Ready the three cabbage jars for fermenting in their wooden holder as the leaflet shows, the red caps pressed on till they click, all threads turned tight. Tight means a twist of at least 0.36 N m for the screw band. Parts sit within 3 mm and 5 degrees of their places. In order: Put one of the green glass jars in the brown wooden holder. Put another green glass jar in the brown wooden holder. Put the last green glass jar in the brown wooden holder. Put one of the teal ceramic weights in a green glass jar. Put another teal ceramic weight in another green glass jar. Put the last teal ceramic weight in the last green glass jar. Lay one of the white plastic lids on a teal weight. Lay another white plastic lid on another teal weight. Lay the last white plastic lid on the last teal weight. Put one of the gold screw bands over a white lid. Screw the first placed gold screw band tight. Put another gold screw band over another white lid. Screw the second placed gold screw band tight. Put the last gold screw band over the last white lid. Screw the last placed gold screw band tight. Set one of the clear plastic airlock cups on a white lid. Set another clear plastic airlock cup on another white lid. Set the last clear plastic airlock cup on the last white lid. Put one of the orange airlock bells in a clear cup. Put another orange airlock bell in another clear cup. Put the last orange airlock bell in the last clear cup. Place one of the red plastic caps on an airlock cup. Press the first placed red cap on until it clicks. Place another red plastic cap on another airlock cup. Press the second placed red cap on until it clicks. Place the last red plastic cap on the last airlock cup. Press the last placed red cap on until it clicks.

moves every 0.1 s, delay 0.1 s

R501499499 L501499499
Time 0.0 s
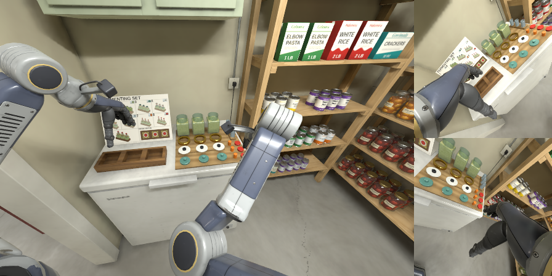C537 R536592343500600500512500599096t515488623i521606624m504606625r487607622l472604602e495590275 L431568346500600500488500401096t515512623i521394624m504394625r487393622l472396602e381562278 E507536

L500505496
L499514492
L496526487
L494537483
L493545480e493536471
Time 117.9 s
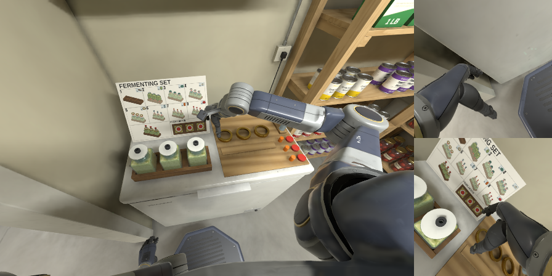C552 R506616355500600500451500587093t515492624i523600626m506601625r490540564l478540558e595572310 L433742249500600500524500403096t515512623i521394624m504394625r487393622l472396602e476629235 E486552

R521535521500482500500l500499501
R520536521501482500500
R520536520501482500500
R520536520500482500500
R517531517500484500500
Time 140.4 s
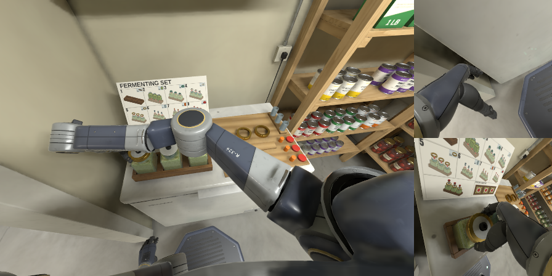C552 R432623327502600499566500576073t508503624i525591626m507592625r490543556l478542551e492567304 L434742249500600500524500403096t515512623i521394624m504394625r487393622l472396602e477629235 E486552

Rt513528498m498485498
Rt514529498
Rt515529498i496487500
Rt511521500i497491500m499490499
Rt502506500i499497500m500497500
Rt497499500i500501500m500501500
Rt497498500i500502500m500502500
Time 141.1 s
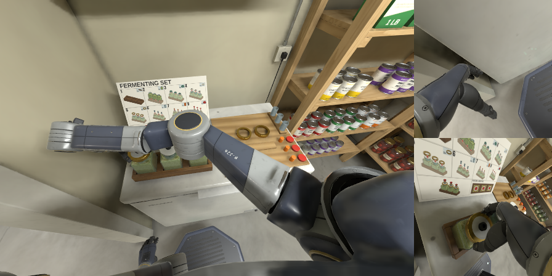C552 R432623327502600499569499573075t511502624i526592625m508592625r490543556l478542551e490567302 L433742249500600500524500403096t515512623i521394624m504394625r487393622l472396602e477629235 E486552

R501499499t498498500i500504500m500504500
Rt499497500i500505500m500505500
Rt503495500i499505500m500505500r500499502l500500503
Rt505496500m499503500r500498506l500499504
Ri498501500m499502500r500499504l501497504
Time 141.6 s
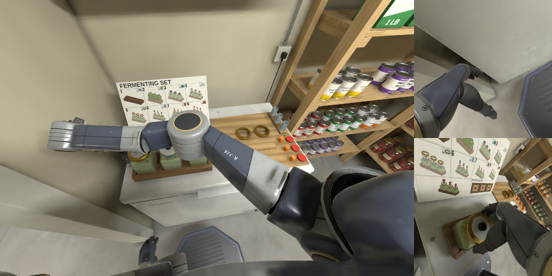C552 R432623327502600499569500572088t510496624i525599626m507598625r490542557l478542553e490567302 L433742249500600500524500403096t515512623i521394624m504394625r487393622l472396602e476629235 E486552

Rt503499500r500499506l501498504
R501497499r500499505l500500503
R501489499l500500503
R503479500501500501500t501497500i500503500m500503500e505486506
R511468504501497501500r500500501
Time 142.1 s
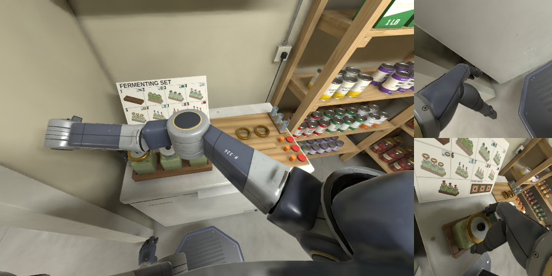C552 R432620327501600499569500572090t514494624i524599626m507599625r490540565l478539558e490566302 L433742249500600500524500403096t515512623i521394624m504394625r487393622l472396602e476629235 E486552

R521466508501492501500
R534479514500486501500e543482538
R544495519500482500500e553475539
R549502520500481500500e561471534
R551504519499480500500e563477527
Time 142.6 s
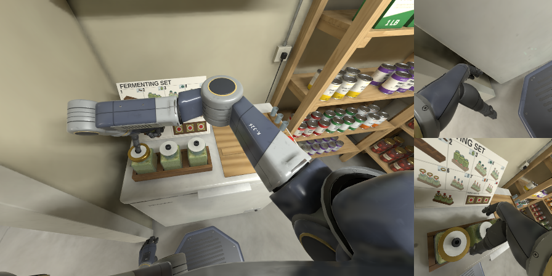C552 R448610335500600501551499586096t515491624i524602625m507602625r490540566l478539559e508555318 L433743249500600500524500403096t515512623i521394624m504394625r487393622l472396602e476628235 E486552

R550503519499480499500e565487521
R550503519499480499500e567494515
R549502519500480500500e570497509
R549502519500480500500e571501502
R549503520500480500500e572501494
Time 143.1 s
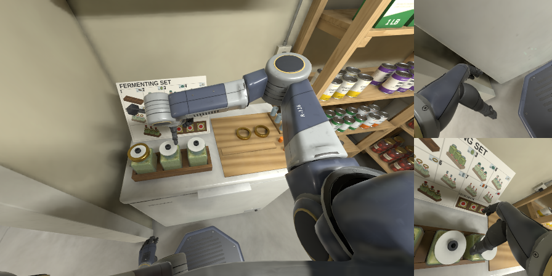C552 R475611346500600500515500599096t515491624i524602625m507602625r490540566l478539559e544548328 L433742249500600500524500403096t515512623i521394624m504394625r487393622l472396602e476629235 E486552

R549504520500480500500e571502487
R550505520500480500500e568504480
R549507520500480500500e564506474
R547514519500480500500e557508470
R544521518500480500500e547511470
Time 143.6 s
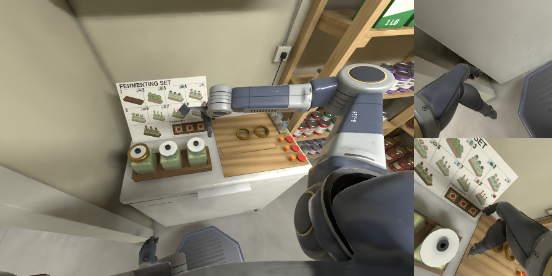C552 R502615357500600500476500597096t515491624i524602625m507602625r490540566l478539559e582550320 L433743249500600500524500403096t515512623i521394624m504394625r487393622l472396602e475629235 E486552

R542525518500480500500e540515471
R541525517500479500500e532513473
R540526516500480500500e523512478
R538525516501481500500
R538524516501481500500
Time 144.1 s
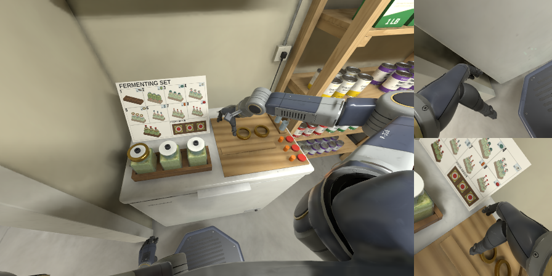C552 R525629367500600499442501581096t515491624i524602625m507602625r490540566l478539559e602556305 L433742249500600500524500403096t515512623i521394624m504394625r487393622l472396602e476629235 E486552

R538524515501481500500
R538524516501481500500
R538525516500481499500
R532521512500483500500
R521515508501487500500
